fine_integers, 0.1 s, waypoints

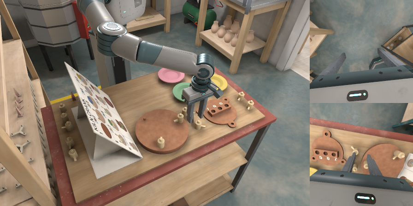R 761 -310 921, 0 0 -100, -39 -92 0, 44. L 512 733 986, 0 0 -100, 50 -86 0, 128. Base. Camera 1039 -910 1640, -45 55 -70, 77 63 -1
76122,-30959,92138,30765,-6248,57,4434,51244,73300,98648,30333,8173,-5,12800,0,0,0

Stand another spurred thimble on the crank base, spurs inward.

76725,-28575,91146,30799,-6167,84,4434,51203,73234,98642,30305,7970,119,12800,-1,1,6
